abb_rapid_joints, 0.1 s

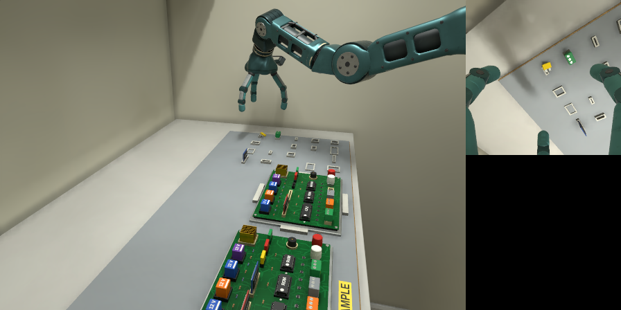R joints 3 61 53 -21 -80 -148, 707 -72 123, 1 1 -100, -80 60 0, 129, tips 0 -70 153, 64 37 153, -64 37 153. Torso joints 606. Base. Camera 77 787 388, 60 -70 -38, -76 -65 0
MoveAbsJ [3.2,61.3,53.0,-20.9,-79.7,-148.5], vmax, fine, tool0;
g_MoveTo 128.6;
Set_thumb [0.0,-69.6,153.0];
Set_index [64.3,37.1,153.1];
Set_middle [-64.1,37.0,152.7];
Set_torso [606.1];
Set_base [0.0,0.0,0.0];

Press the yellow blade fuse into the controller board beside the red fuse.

MoveAbsJ [3.4,59.6,55.1,-22.1,-79.9,-144.0], vmax, fine, tool0;
g_MoveTo 114.5;
Set_thumb [0.0,-66.5,153.0];
Set_index [55.4,32.2,153.1];
Set_middle [-54.2,31.1,152.7];
Set_base [-0.1,0.0,0.0];
